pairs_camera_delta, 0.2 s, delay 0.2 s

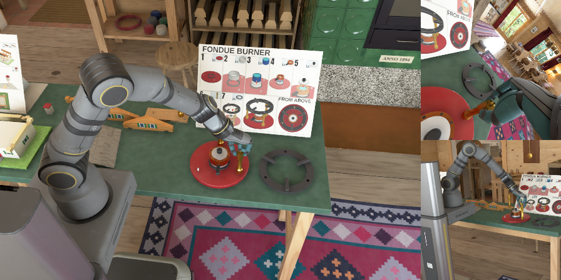R 93 41 1076, 3 68 73, 99 7 -11, 9, tips 13 24 104, 14 53 105, 5 37 53. Base. Camera 936, -3 -67 -74

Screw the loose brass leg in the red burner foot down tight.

position x=+1 y=+0 z=+1 rotation rx=+1.2 ry=+24.3 rz=+26.5 grip=-9 thumb thumb_x=+1 thumb_y=+11 thumb_z=-3 index index_x=+1 index_y=-10 index_z=-3 middle middle_x=+0 middle_y=+0 middle_z=+0
